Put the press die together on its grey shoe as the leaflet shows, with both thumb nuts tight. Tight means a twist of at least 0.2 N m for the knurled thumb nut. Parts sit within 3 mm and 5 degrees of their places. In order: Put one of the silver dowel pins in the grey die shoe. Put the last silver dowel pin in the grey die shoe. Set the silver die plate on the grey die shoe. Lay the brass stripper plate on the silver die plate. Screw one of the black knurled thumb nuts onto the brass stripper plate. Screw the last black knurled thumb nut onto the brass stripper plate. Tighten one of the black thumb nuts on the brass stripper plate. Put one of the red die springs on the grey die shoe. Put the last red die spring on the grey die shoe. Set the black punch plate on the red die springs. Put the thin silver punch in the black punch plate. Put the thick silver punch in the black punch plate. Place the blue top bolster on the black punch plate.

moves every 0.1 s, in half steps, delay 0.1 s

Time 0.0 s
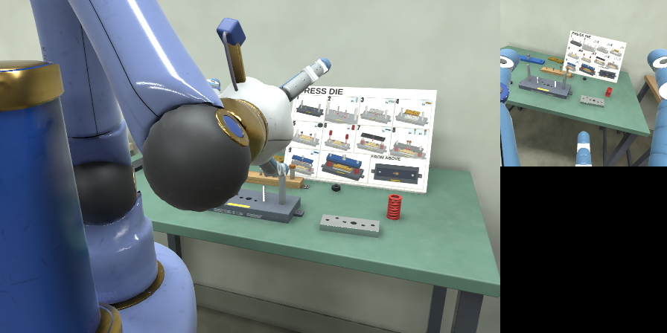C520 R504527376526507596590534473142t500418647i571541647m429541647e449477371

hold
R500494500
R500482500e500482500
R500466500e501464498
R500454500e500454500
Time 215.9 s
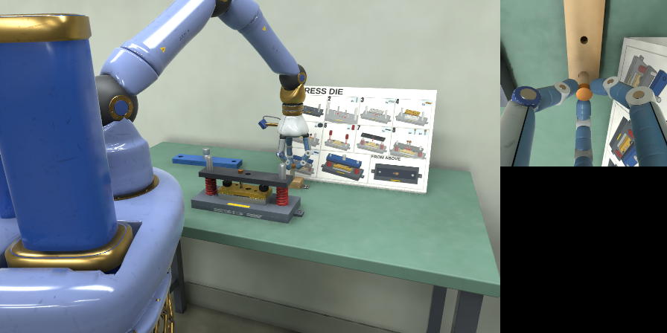C520 R529601529501600498579500561017t500484647i515509646m485508646e478487491

Rt500509495i488493493m512493493
Rt500511494i486492492m513492492
Rt500510495m512493493
hold
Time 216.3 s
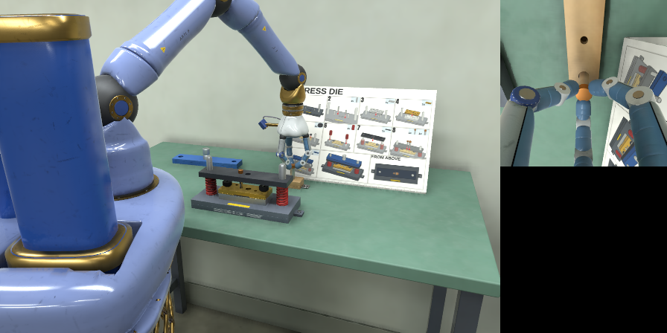C520 R529601529501600498579501561013t500486645i513507645m487507644e478487491

hold
R497474498
R490446490
R469428467
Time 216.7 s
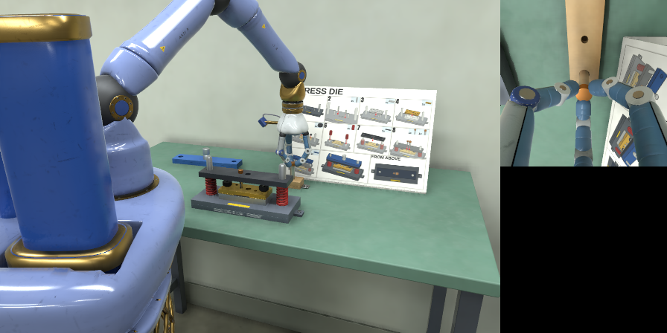C520 R528595528501600499579500561013t500486645i513507645m487507644e476483489

R448424442
R432430429500500500500
R425438422
R422448417
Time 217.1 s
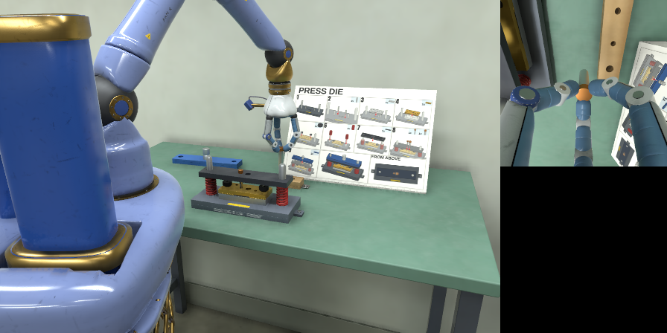C520 R516581514502600499579499561013t500486645i513507645m487507644e463467477

R420456415
R422468419
R432484429
R454506451
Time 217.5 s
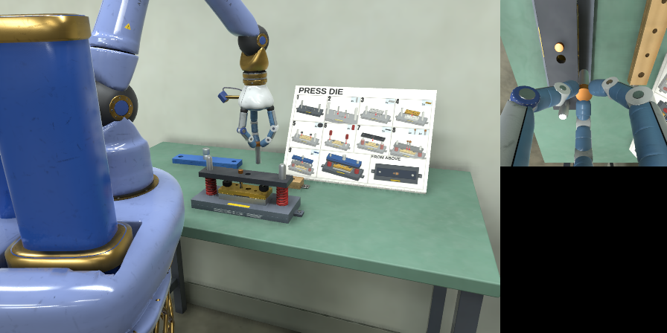C520 R501574499502600500579499561013t500486645i513507645m487507644e452458465

R475522473
R491520489
hold
hold
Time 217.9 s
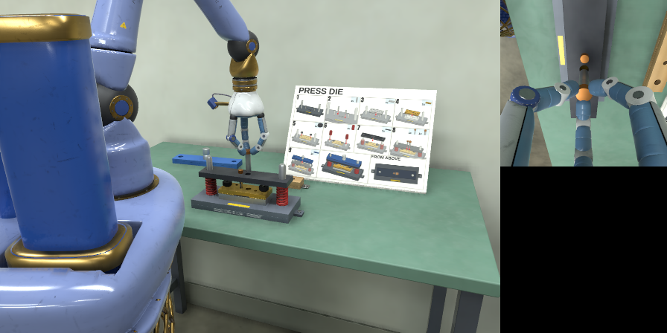C520 R497577493501600499579500561013t500486645i513507645m487507644e448457461

hold
hold
R501504503501500503500
R501508503
R499510502
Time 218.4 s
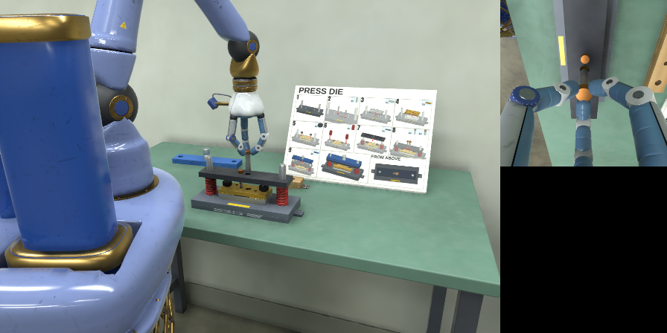C520 R496578493500600499579501561013t500486645i513507645m487507644e449457462

R498510499
R500510500
R502510501
R500510500
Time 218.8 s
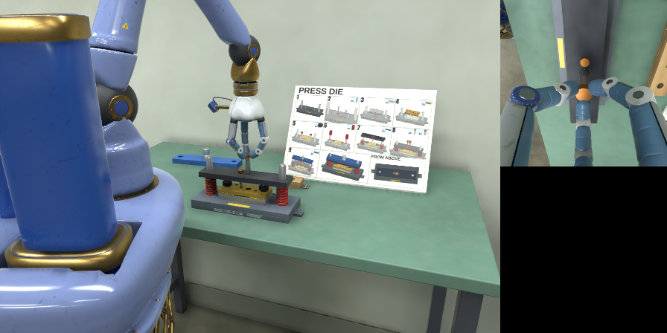C520 R497580494500600499579501561013t500486645i513507645m487507644e451458464

R498510499
R500512500
R502512501
R500510500
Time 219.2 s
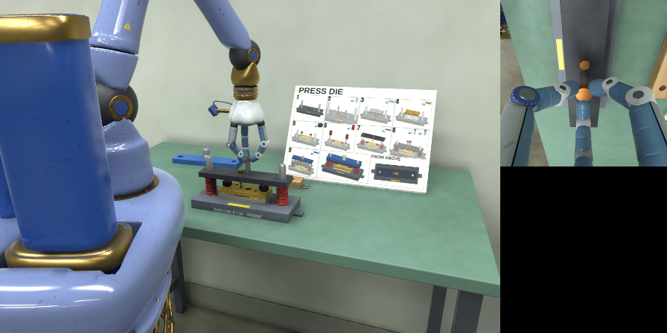C520 R496583494500600499579501561013t500486645i513507645m487507644e453459465

R498510499
R500510500
R500510500
R500510500
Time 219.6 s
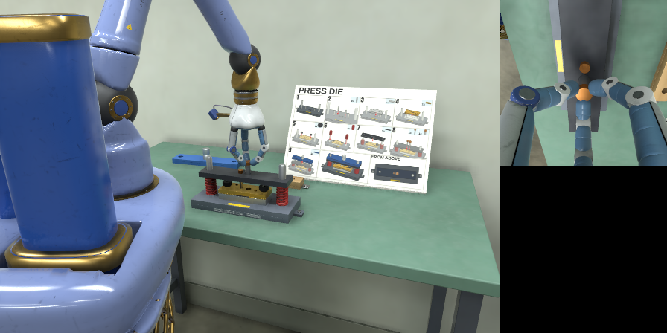C520 R497585494500600499579501561013t500486645i513507645m487507644e454459466

R500510500
R500512500
R500512500
R500510500
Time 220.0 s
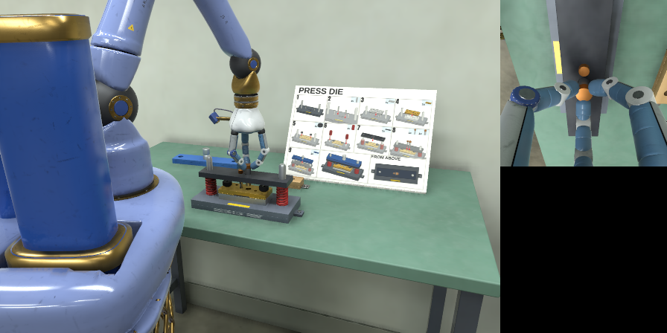C520 R496588494500600499579501561013t500486645i513507645m487507644e455460467

R500510500
R500510500
R500510500
hold
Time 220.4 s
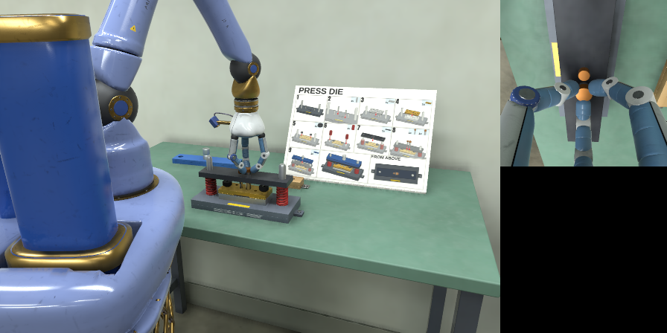C520 R496590494500600499579501561013t500486645i513507645m487507644e457461469

hold
hold
R500500500t500505498i493496497m506497498
Rt500499500i499500500m501500500
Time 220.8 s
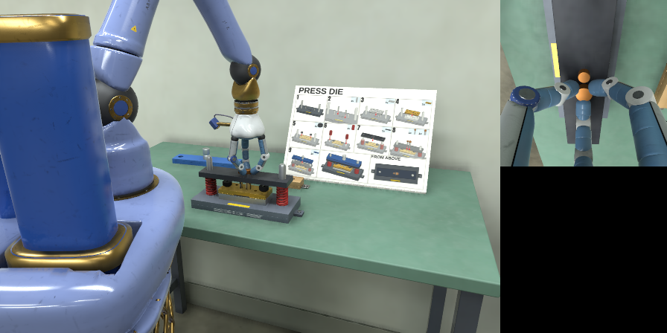C520 R496591494500600499579501561013t500486645i513507645m487507644e457461469

Ri501500500m499500500
Rt500499500i502501500m499501500
Rt500499500
hold
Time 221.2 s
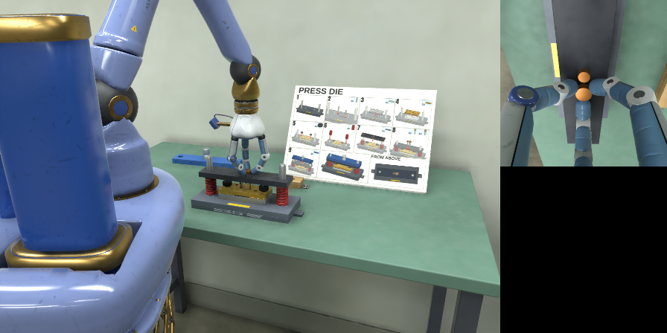C520 R496591494500600499579501561017t500484645i515508645m485508645e457461469

Rt500499500m499500499
hold
Rt500499500i501501500
Rm501500500
Rm501500500
Rt500499500
hold
R499488504503498499500t500492501i506503501m495503501
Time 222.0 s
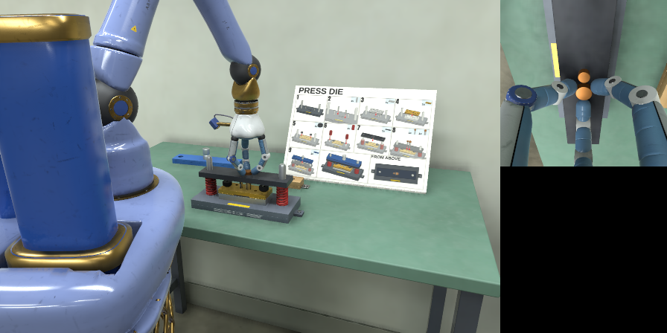C520 R496591494500600499579501561019t500483645i516509645m485508644e457461469

R497468515504498498500t500486501i513508501m488507501
R490460542506494495500t500485501i513508501m486508502
R483468578510488490500
R478482602514486487500m494504501
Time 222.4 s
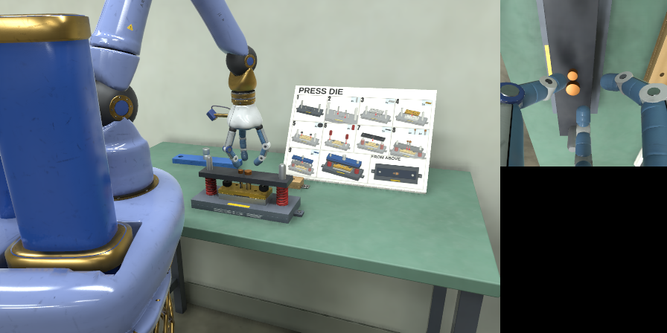C520 R494584503504600504576495565049t500467646i528517646m473516646e452459467

R475490607516484487500
R471496609516482487500
R468500607516482491500
R467504608515482493500
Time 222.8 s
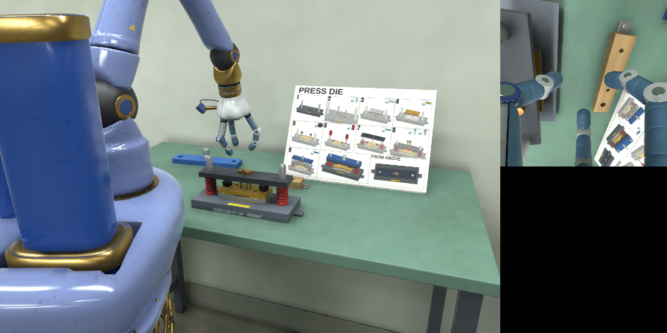C520 R489583523511598514567483572053t500465646i530518646m470517647e449460471

R465504607511482495500
R462508605507482497500
R462510605504480501500
R457514604499480502500e509536557
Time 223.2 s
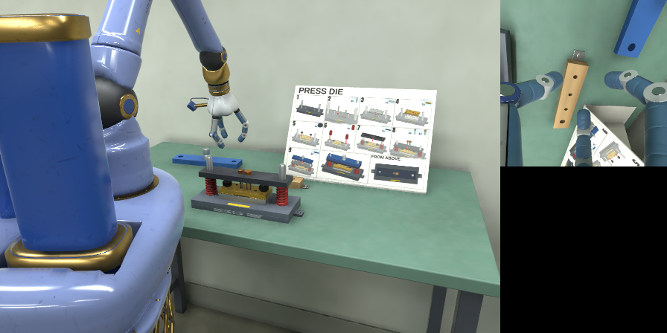C520 R481584546511597521557477579053t500465646i530518646m470517647e448463481

R456516603493480503500e508544566
R451520602488480506500
R449524598483480507500
R447530595481480506500
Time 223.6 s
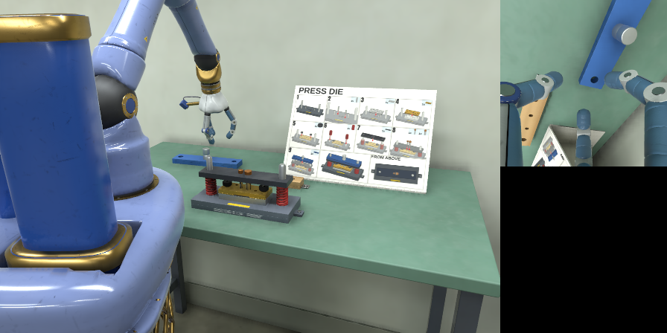C520 R471588567505599515545485588053t500465646i530518646m470517647e449473495

R449536584479480505500
R457540565482484505500
R474540538489490502500
R487530515496496502500
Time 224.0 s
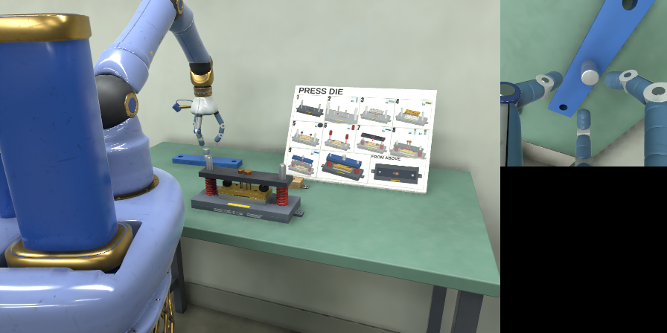C520 R461597583500600499534501594053t500465646i530518646m470518647e447493514

hold
hold
hold
hold
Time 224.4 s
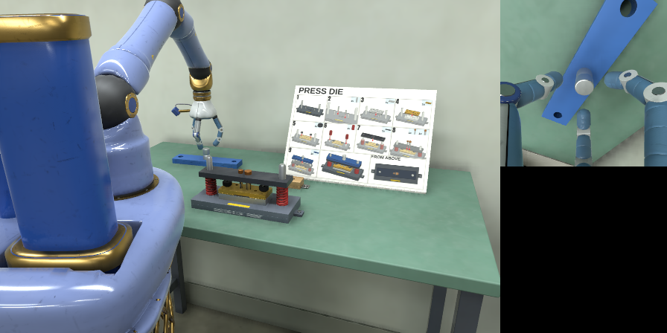C520 R460599583500600499533501594053t500465646i530518646m470518647e447495515

R503516502501500498500t500504500i497498500m504497500
R506532502499500497500
R505536503t500504500i497498500m504497500
R503532502t500504500i497498500m504498500
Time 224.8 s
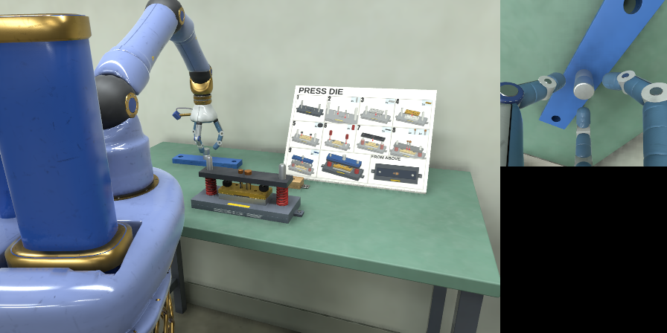C520 R461603584501600499533501594046t500469646i527516646m473515647e447496516

R503526499501502498500t500504500i497498500m504498500
R501522498t500504500i497498500m504498500
Rt500504500i497498500m504498500
Rt500504500i497498500m504498500
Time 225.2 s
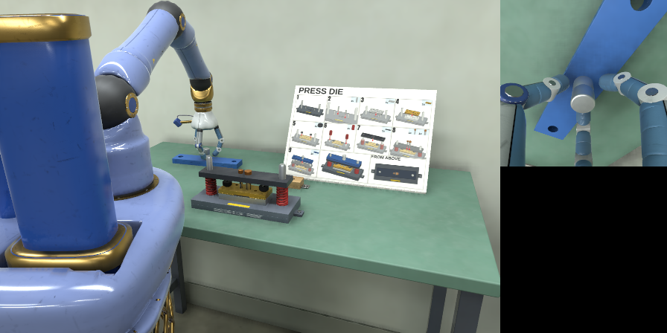C520 R461608584501600499534500594037t500474646i524514646m477513647e447500518

Rt500504500i497498500m504498500
R500500500t500504500i497498500m504498500
Rt500504500i497498500m504498500
Rt500504500i497498500m504497500
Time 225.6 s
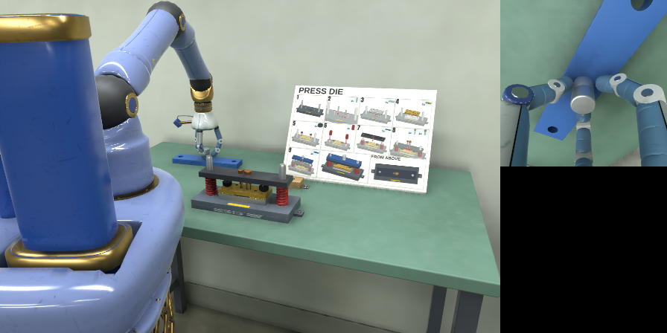C520 R461608584502600499534500594027t500479646i521512646m482510647e447500518

Rt500499500i496498500m504497500
Rt500499500m504497500
R500500500i496498500m502499500
Ri496498500m500500499
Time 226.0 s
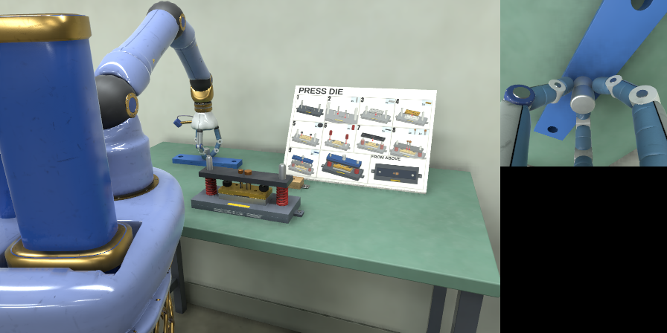C520 R461608584502600499534500594022t500479647i517510646m485508647e447500518

Rt500501500i499500500m503499499
Rt500513494i485491491m518490490
Rt500519491i478487485m525486484
Rt500520490i475485483m527485481
Rt500520489i475485482m528485480
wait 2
R507476497500510500500
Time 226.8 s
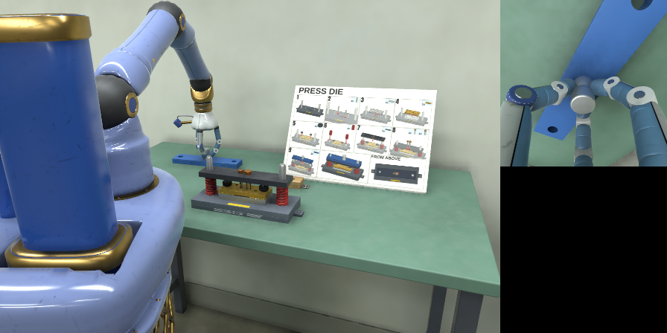C520 R461608584502600499534500594016t500482645i514509645m488507646e447500518

R516452494500524500500
R534438487502544501500t500523487i471484479m529483476
R542438478502560501500t500525485i468482475m532481472
R545446470500568500500t500528482i465481470m535479467
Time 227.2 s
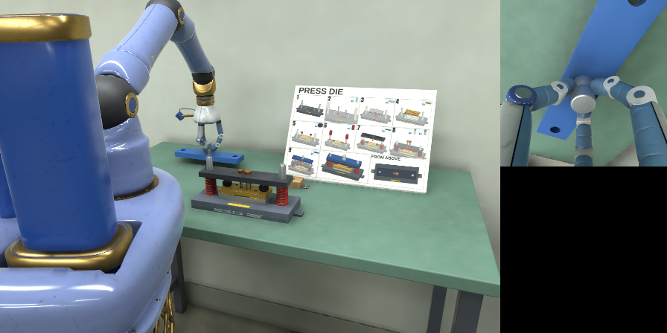C520 R466600582501600499555500583015t500482645i515508645m489507646e448493514

R540452467500568500500m535480468
R539458461500568500500i466481471
R537460457500568500500
R535464453498568499500
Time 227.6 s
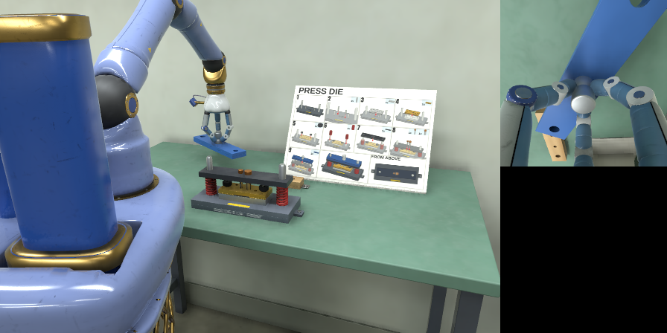C520 R474592576501600500586500551015t500483645i514509645m489507646e448488510

R532464450498570499500
R530464446501568498500
R528466442501568498500
R528468439500568500500
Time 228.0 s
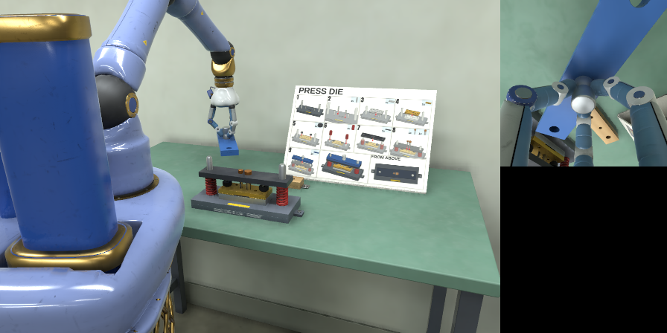C520 R482584564501600500600499496015t500483645i514509645m489507646e445478502

R526468435500568500500
R525468432498568499500
R523470428498568499500
R520472426500568500500
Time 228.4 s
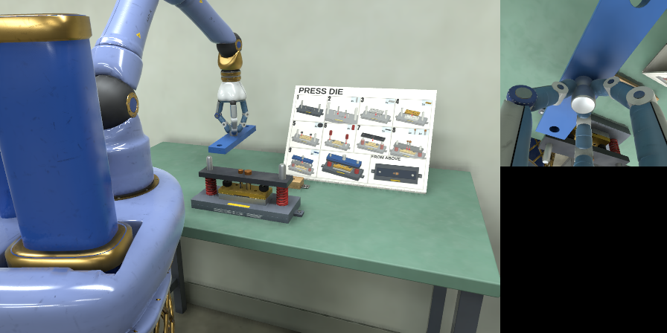C520 R487578550501600499586499448015t500483645i514509645m489507646e443471495

R517472422500568500500
R518472418498568499500
R516474417497568501500
R513476411497568501500
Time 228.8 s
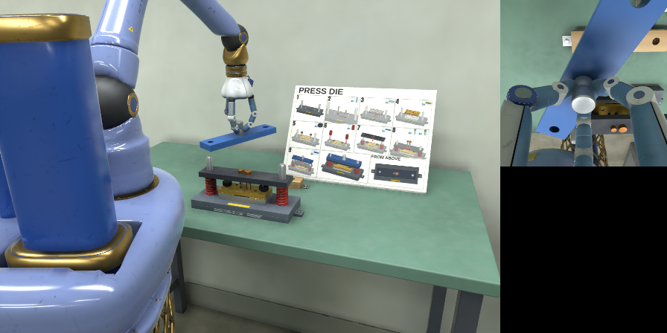C520 R492573533501600499549499413015t500483645i514509645m489507646e441464486

R512478406498570499500
R509480402498568499500
R507482398500568500500m535479467
R504488399500564500500
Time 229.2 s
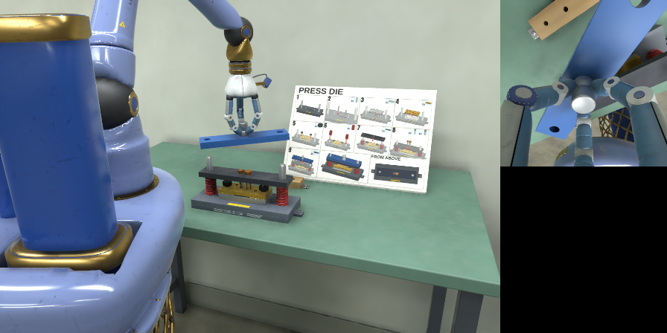C520 R494569513501600499500499400015t500483645i514509645m489507646e438458474

R502496406498558499500
R499510431497542501500
R501518460497522501500
R501512484497508501500
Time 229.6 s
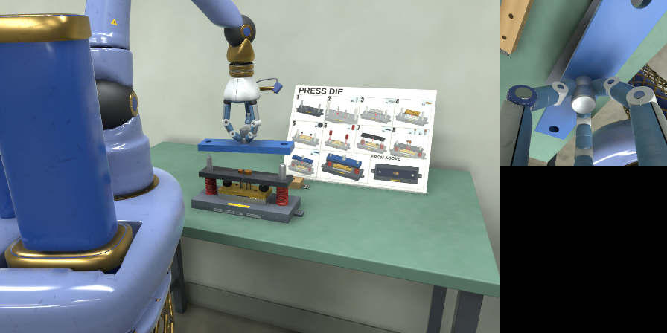C520 R494570497501600500465500406015t500483645i514509645m489507646e438456467

R501502496498502499500
hold
hold
R497504501498502503500
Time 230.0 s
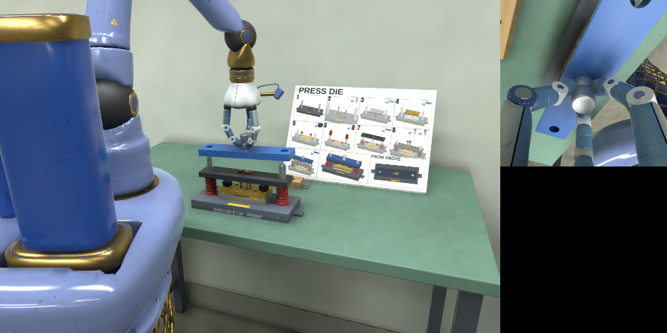C520 R495572494501600499462499408015t500483645i514509645m489507646e438456468

R494512498498506506500
R496518499
R498520499
R498524499
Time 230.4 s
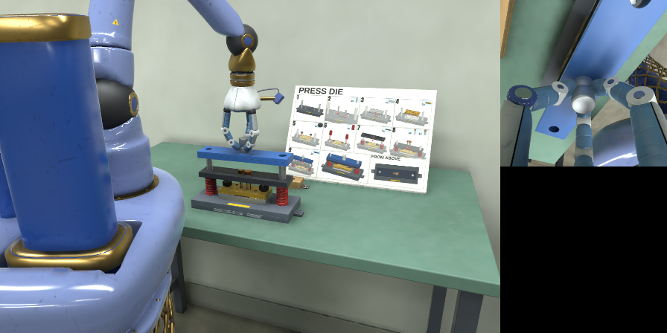C520 R494575494498600498459497409015t500483645i514509645m489507646e439458471

R500526500
R501524498
R501522498
R500518500
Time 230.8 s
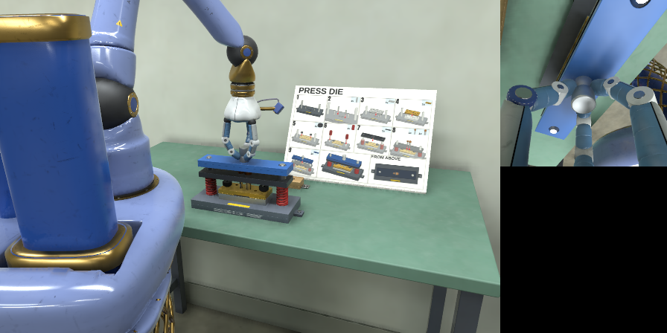C520 R494582494498600498459497409015t500483645i514509645m489507646e442460477

R500514500
hold
Rt501527483m535479466
hold
